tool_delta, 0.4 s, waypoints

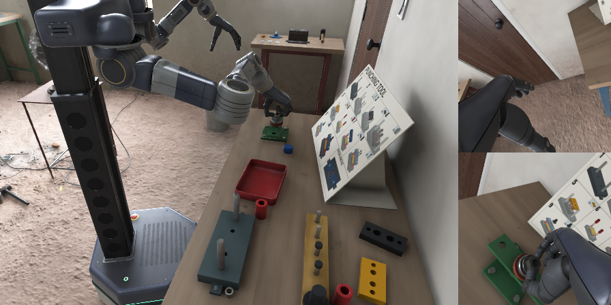R 180 533 1029, 0 100 0, 100 0 6, 9, tips 20 30 106, 18 63 107, 7 44 71, -10 40 63, -21 39 57. L -16 373 1382, 0 100 0, -99 0 -15, 96, tips 15 12 123, 21 -106 124, 4 -106 125, -13 -107 122, -28 -104 102. Base. Camera 1425, 0 55 83, 100 0 0

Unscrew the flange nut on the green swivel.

R502501500500500417491t499521489i504478487m500500495r500500496l500500497 L500500500 B500500500
